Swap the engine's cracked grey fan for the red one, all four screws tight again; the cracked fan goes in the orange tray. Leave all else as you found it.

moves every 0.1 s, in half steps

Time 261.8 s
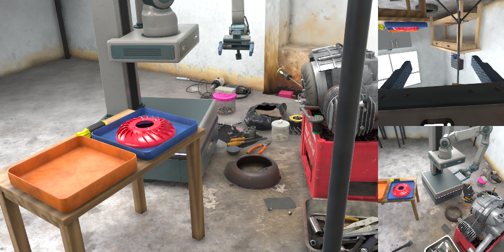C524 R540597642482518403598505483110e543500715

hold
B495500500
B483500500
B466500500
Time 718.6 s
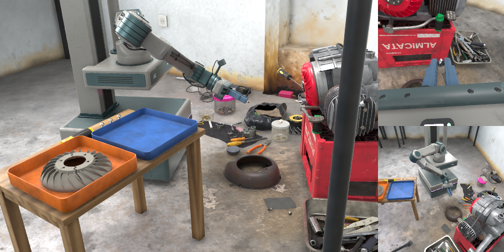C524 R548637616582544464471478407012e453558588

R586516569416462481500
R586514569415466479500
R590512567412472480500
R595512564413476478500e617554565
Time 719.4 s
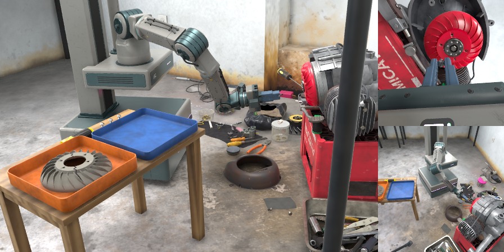C524 R587642641597484484481404478012e499578612

R565492495482500497500
R550490491
R528494494
hold
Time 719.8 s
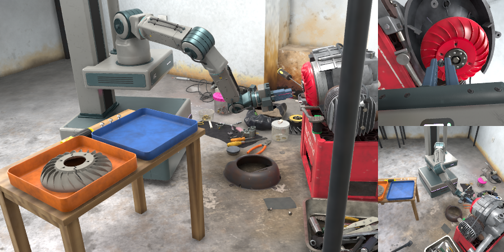C524 R598640640597481486479403485012e504577617

hold
hold
R512498494
R525494491e500500500
R529494492
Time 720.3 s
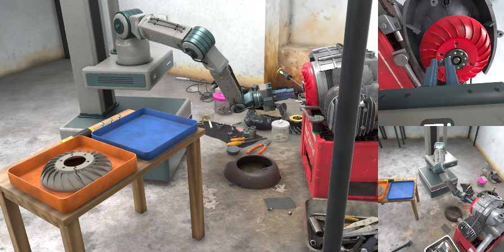C524 R600640639597481486479403485012e504577617

R521496496499500502500
R516496499
R511498499
R506500499
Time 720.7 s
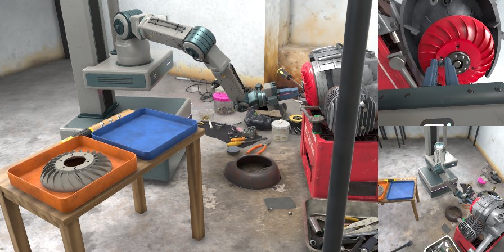C524 R604639639597482486480403485012e505577618

hold
hold
R501498498
R504498498
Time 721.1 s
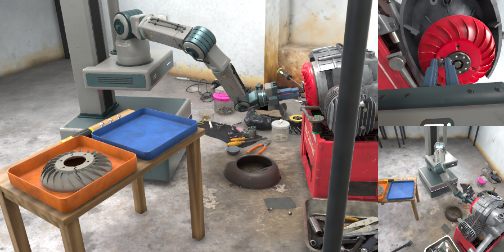C524 R604639639597482486480403485012e505577618

R507498498
R507498501
R507498501
R506498499
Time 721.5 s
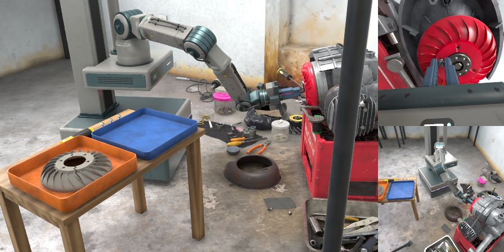C524 R606639639597482486480403485012e505577618

R507500498
R506500499
R506500499
R506498499
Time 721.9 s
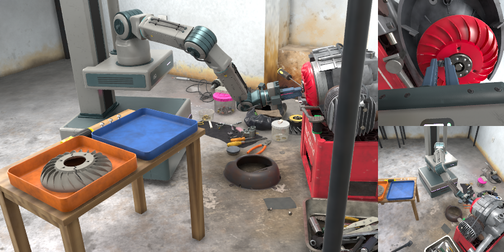C524 R607638638597482486480403485012e506577619

R506498499
R500500500
hold
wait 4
R501500498549490495500
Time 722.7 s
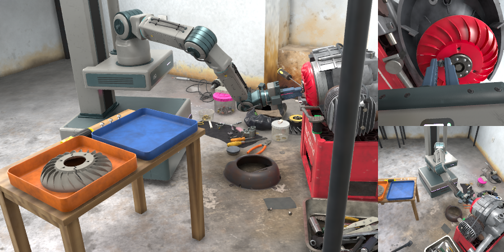C524 R607638638597482486479404484012e506578619

R502498497598482488500
R502498497625478483500e449550461
R502498497625478483500
R502498494625478483500
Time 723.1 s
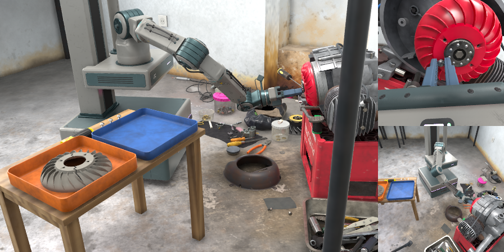C524 R607639638597482486479451415012e498586613

R502498494625478483500e453556476
R502498494626478484500
R501498493628478483500
R501498493628478483500e476532494
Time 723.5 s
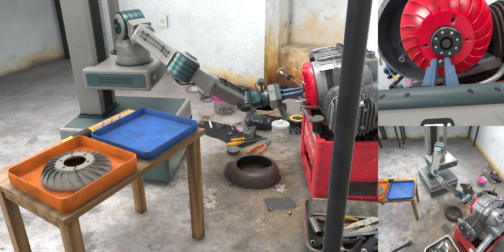C524 R607639638598483487492525404012e489597609

R501500493625480483500e491514498
R501500493625480483500e500502500
R501500493626478484500e500502500
R502500491626478484500e500500500
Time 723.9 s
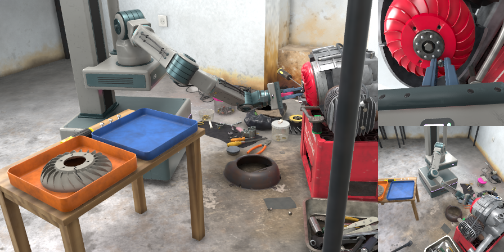C524 R607639638598482487513594467012e488598608

R500502490626480484500e500500500
R500502490626480484500e500500500
R500502490626480484500e500500500
R500502487626480484500e498500499
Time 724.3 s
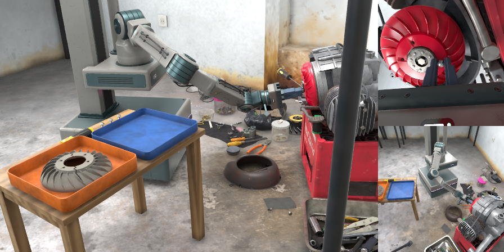C524 R607639638598482487522583552012e488598608

R500502487626480484500e498500499
R500504487626480484500e498500499
R500504487623480484500e498500499
R498504486607484487500e503494500
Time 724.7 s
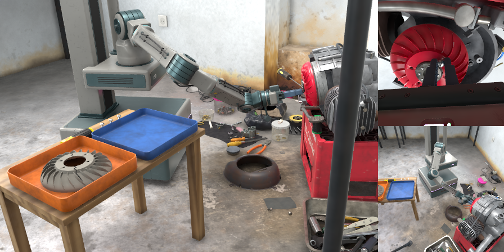C524 R607639638597481488515512598012e488598609

R498504486583488491500
R498504486548496497500
hold
hold
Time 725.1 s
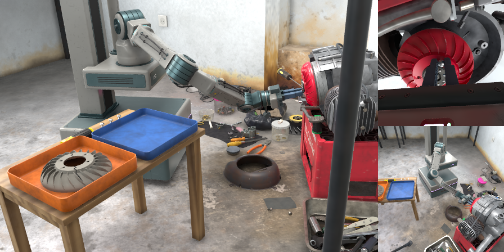C524 R607639638598482488509484598012e487599608

R497502488
R496502489500504500500
hold
R494502488
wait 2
R495502491452512506510
R496502492403522514509
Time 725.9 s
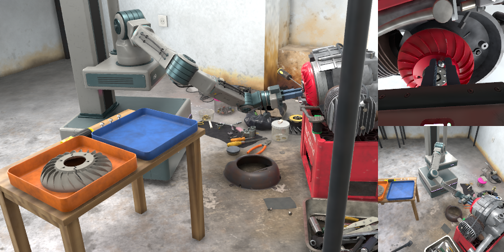C524 R607639637597482487512493599023e488598608

R499500502377524518500
R500502500375524517500
R499500502375524517500
R501500506375524517500
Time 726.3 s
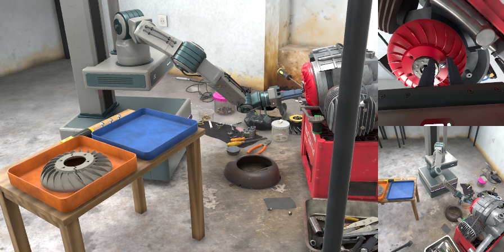C524 R606639637597482486523571566021e496587611

R501500506375524517500
R500500503374524519500
R499500502374524519500
R500500500377524518500
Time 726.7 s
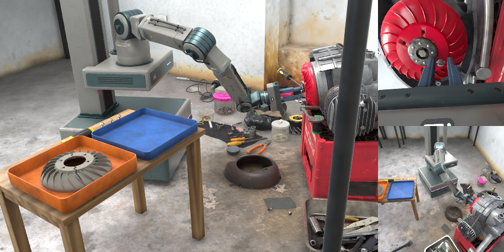C524 R606639638597482486516597484021e506577619

R500500500377524518500
R500498500375524517500
R500500500375524517500
R501502498377524518500
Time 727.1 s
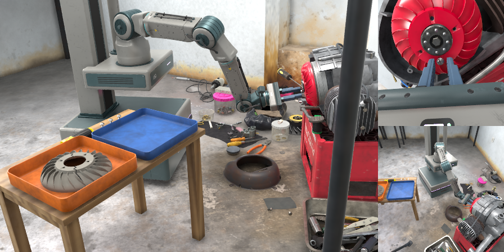C524 R606639638597482486498551414021e515570630

R501500498377524518500
R500500500376524520500
R500500500376522520500
R499500502377522518500
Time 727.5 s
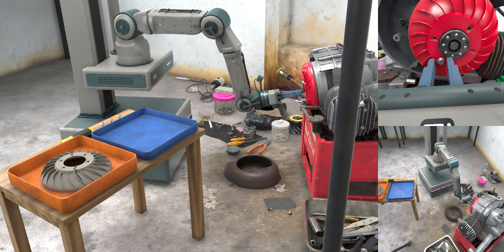C524 R606639638597482487481467408021e522565644

R502500501375522517500
R502500501378524517500
R502500501397520516500
R500502500422516513500
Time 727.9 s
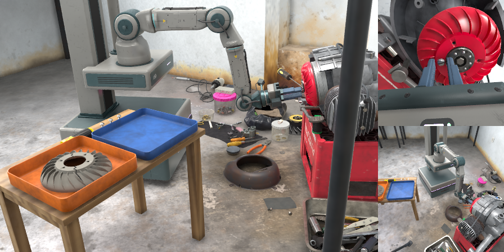C524 R607638639597482487478409465021e527564659

R500502500457510507500
R500502500483504502500
hold
hold
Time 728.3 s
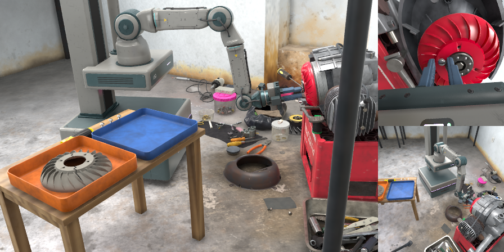C524 R607638638597482486480403485021e528565663

hold
R500498500549492492488
R499496502595484485500
R502500501620478482500
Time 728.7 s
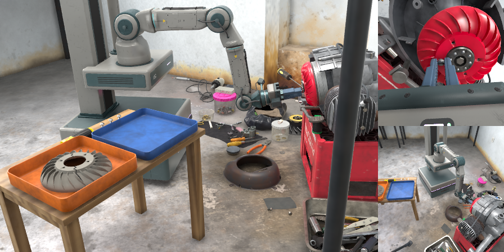C524 R607638638597482486477419447012e527564658

R500500500623478482500
R500500500625478483496
R500500500625478483500
R501500498623478482500
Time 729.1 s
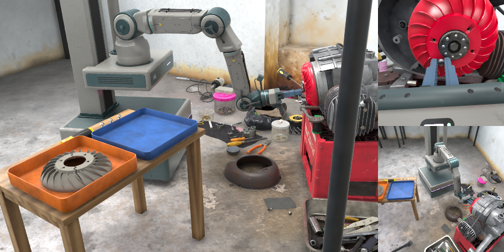C524 R607638638597483486482480404012e521565643

R501500498624478480500
R501500498623478482500
R501500498623478482500
R501500498623478482500
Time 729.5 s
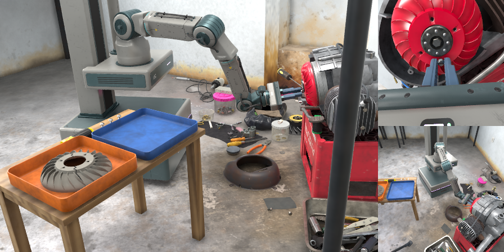C524 R607639638597482486503569428012e514570629

R501502498625478483500
R501502496623478484500
R501502496622478483500
R501502496622478483500
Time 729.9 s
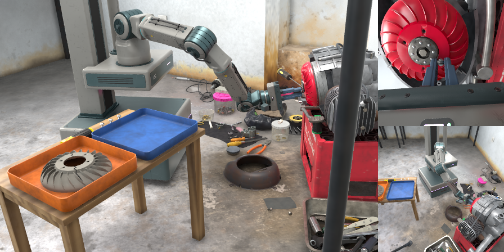C524 R607639638597481487519598506012e506577619

R501502496625478483500
R502502494623478484500
R502502494623478484500
R502502494623478484500
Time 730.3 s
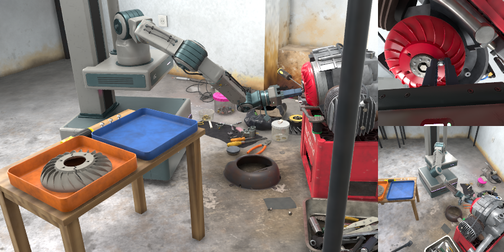C524 R607639638597481487521556580012e496587612

R501502493621480485500
R502502491604484487500
R502502491579488490500
R502502491545494494500
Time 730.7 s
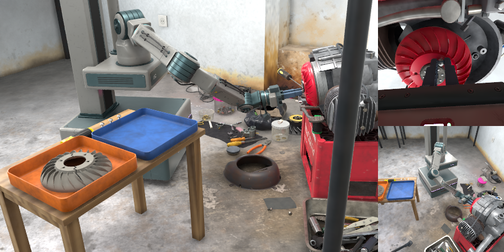C524 R607639638597481487512494599012e489597609

hold
R501502493504502501500
hold
R502502491
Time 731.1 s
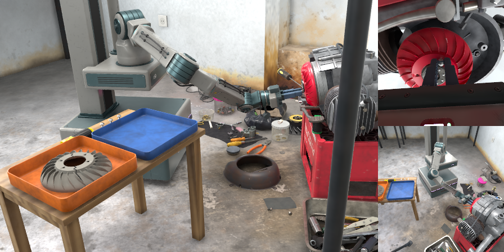C524 R607639638597482487511490599012e488598608

R501502493475508503510
R501504496429516510509
R500502503392520515500
R499500502378524517500
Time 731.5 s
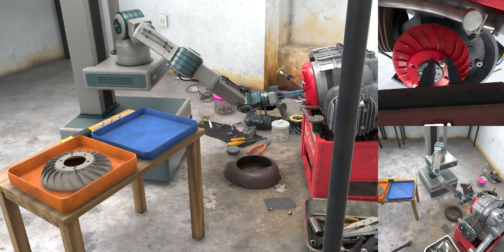C524 R606639637597481486520541589021e492593609

R500500503377524518500
R501500506377524518500
R499500504377522518500
R499500504377522518500
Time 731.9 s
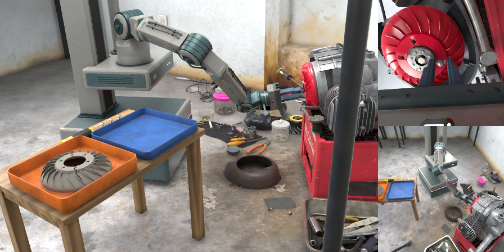C524 R606639638597482487521595523021e501582615

R500498503378524517500
R502500501378524517500
R500500500378524517500
R500498497378524520500
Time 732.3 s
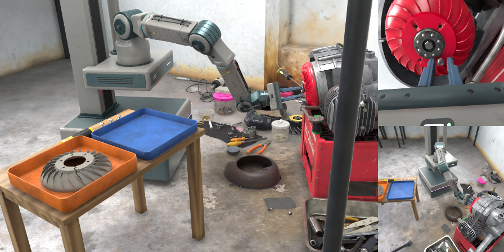C524 R606639638597481487507580441021e510574624

R498500499378524520500
R500500500378524517500
R500502503378522517500
R500500503377522518500
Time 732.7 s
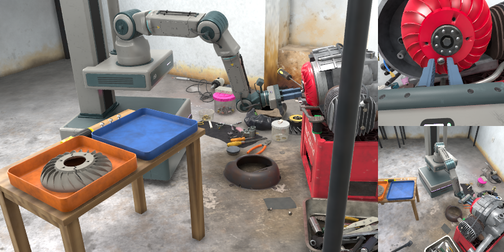C524 R606639638597481487488508401021e518567636

R500498500377524518500
R500500500380524518500
R500500500380524518500
R502500501377524518500
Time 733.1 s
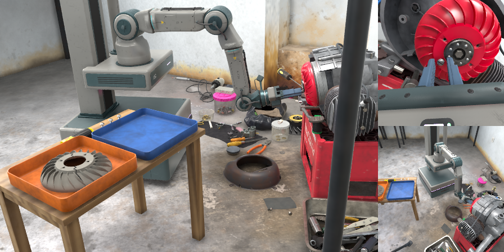C524 R606638638597482486477430432021e525564650

R502500501388522517500
R502500501408518514500e514500554
R500502500439512511500
R498502499471506505500
